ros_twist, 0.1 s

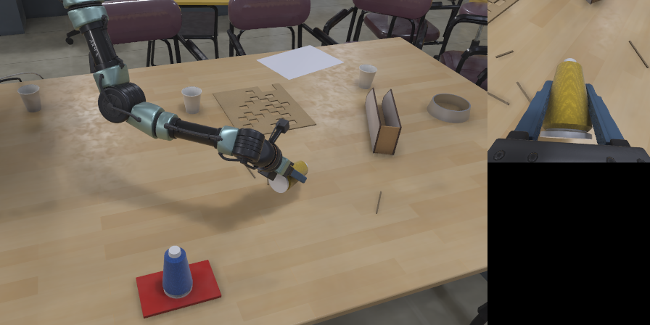R 492 -253 72, 63 32 -70, 46 -89 1, 48. Camera 60 -1050 784, 28 75 -60, 94 -33 3

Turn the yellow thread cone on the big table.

twist: {linear: {x: -0.216, y: -0.071, z: -0.040}, angular: {x: -0.01, y: -0.01, z: 0.59}}
gripper: {position: 0.039}
